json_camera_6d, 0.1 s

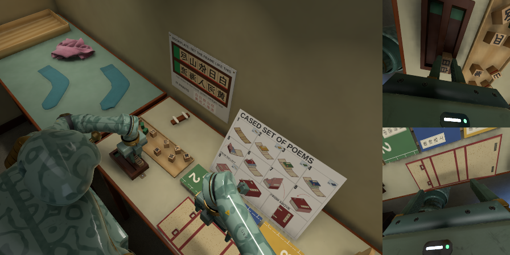R 64 279 784, -2 65 76, 68 56 -46, 110. L -233 126 1122, -1 64 76, 71 -53 46, 23. Base. Camera 994, 1 -64 -77
{"right": {"position": [0.064, 0.279, 0.784], "rotation": [0.729, -0.512, 0.454, 0.684, 0.562, -0.464], "gripper": 0.110}, "left": {"position": [-0.233, 0.126, 1.122], "rotation": [-0.700, -0.552, 0.453, 0.714, -0.528, 0.459], "gripper": 0.023}, "base": [0.000, 0.000, 0.000]}

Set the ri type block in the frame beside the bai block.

{"right": {"position": [0.064, 0.279, 0.784], "rotation": [0.729, -0.512, 0.454, 0.684, 0.562, -0.464], "gripper": 0.110}, "left": {"position": [-0.233, 0.129, 1.124], "rotation": [-0.700, -0.552, 0.453, 0.714, -0.528, 0.460], "gripper": 0.014}, "base": [0.000, 0.000, 0.000]}
